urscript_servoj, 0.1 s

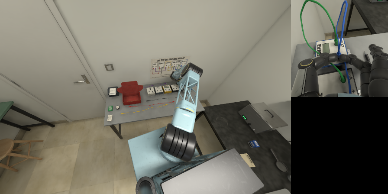R joints 43 82 20 61 93 -63 43, 669 -644 55, -28 -70 -66, -92 38 -1, 3, tips 0 -17 159, 30 97 176, 0 10 161, -30 99 175. Torso joints 683. Camera 9 179 1026, 56 -20 -80, -34 -94 0
servoj([0.7546, 1.4243, 0.3412, 1.0679, 1.6248, -1.1076, 0.7477])
rq_move(249)
set_thumb([0.000, -0.017, 0.159])
set_index([0.030, 0.097, 0.176])
set_middle([0.000, 0.010, 0.161])
set_ring([-0.030, 0.099, 0.175])
set_torso([0.683])

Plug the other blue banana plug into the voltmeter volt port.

servoj([0.7551, 1.4276, 0.3412, 1.0669, 1.6263, -1.1068, 0.7447])
rq_move(234)
set_thumb([0.000, -0.023, 0.158])
set_index([0.030, 0.118, 0.163])
set_middle([0.000, 0.019, 0.159])
set_ring([-0.030, 0.118, 0.162])
